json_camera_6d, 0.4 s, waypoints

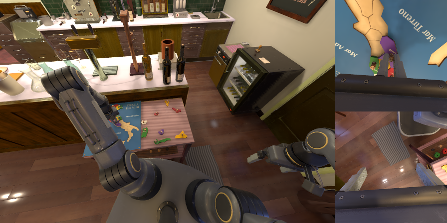R 391 210 440, 0 59 81, -96 -22 16, 110. L -395 75 839, 0 59 81, -78 50 -36, 10. Base. Camera 766, 0 -59 -81
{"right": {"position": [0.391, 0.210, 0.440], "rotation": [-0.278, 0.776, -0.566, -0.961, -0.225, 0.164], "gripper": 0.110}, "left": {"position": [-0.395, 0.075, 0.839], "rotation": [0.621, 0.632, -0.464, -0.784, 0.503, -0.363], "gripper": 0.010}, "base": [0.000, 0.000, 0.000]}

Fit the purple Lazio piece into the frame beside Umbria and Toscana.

{"right": {"position": [0.391, 0.210, 0.439], "rotation": [-0.278, 0.776, -0.566, -0.961, -0.224, 0.165], "gripper": 0.110}, "left": {"position": [-0.396, 0.079, 0.845], "rotation": [0.614, 0.636, -0.467, -0.789, 0.498, -0.360], "gripper": 0.006}, "base": [0.000, 0.000, 0.000]}
